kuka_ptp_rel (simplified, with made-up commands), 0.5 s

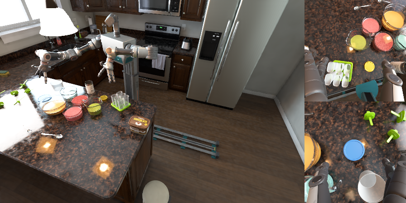R joints 65 24 -30 61 -145 90 -76, 794 -295 198, 44 -2 -90, -5 -100 0, 126, tips 0 -76 145, 23 103 129, 0 74 147, -23 103 129. L joints -47 114 61 126 -97 72 -30, 499 300 312, 53 0 -85, 0 -100 0, 126, tips 0 76 145, 23 -101 130, 0 -74 147, -23 -101 130. Torso joints 817. Base. Camera 1178 1319 1005, -63 -46 -63, -61 79 4

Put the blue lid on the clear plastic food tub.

SET_base({forward 21.4, left -65.6, turn_left 7.02})
